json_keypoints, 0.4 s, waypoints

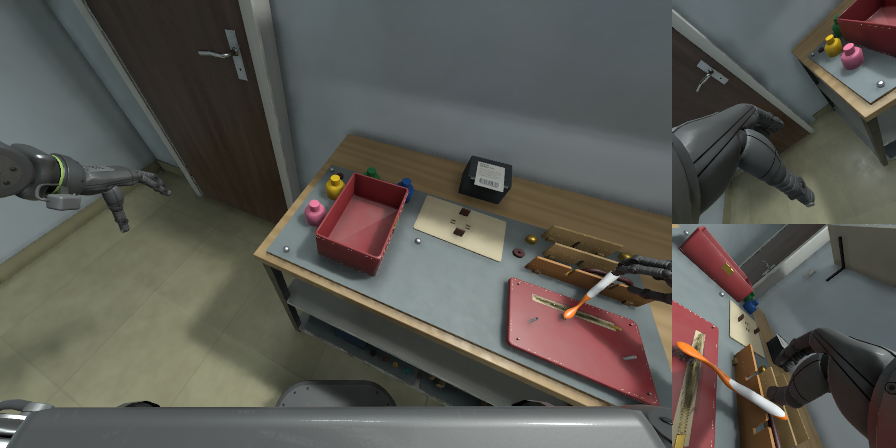R 326 -563 878, 50 12 -86, 71 51 48, 28, tips 12 19 104, 20 60 106, 5 60 105, -8 34 56, -18 33 50. L 441 369 959, 0 0 -100, -94 34 0, 81, tips 13 10 103, 18 -89 104, 3 -90 105, -11 -90 102, -24 -88 86. Base. Head 0 52. Camera 127 -1 1310, 62 0 -79, 0 -100 0
{"right": {"points": [266.5, -576.7, 981.0, 309.0, -575.1, 866.2, 343.3, -550.3, 889.4], "thumb": [12.2, 18.9, 104.5], "index": [20.2, 59.6, 105.6], "middle": [5.1, 59.7, 105.5], "ring": [-8.3, 33.8, 55.5], "little": [-17.8, 32.7, 50.2]}, "left": {"points": [440.9, 368.5, 1078.7, 393.7, 386.3, 958.7, 488.1, 351.7, 958.6], "thumb": [12.7, 10.4, 103.3], "index": [17.7, -89.1, 104.2], "middle": [3.4, -89.5, 105.2], "ring": [-10.5, -90.1, 102.1], "little": [-23.6, -87.9, 85.7]}, "base": [0.0, 0.0, 0.000], "head": [-0.002, 0.907]}

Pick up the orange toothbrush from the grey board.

{"right": {"points": [272.6, -575.7, 920.9, 319.4, -571.3, 807.9, 351.8, -545.6, 832.6], "thumb": [12.2, 19.0, 104.5], "index": [20.1, 59.8, 106.0], "middle": [5.1, 59.5, 105.6], "ring": [-8.4, 33.8, 55.6], "little": [-17.3, 32.7, 50.5]}, "left": {"points": [440.9, 369.0, 1078.5, 393.6, 386.6, 958.6, 488.1, 352.0, 958.5]}}
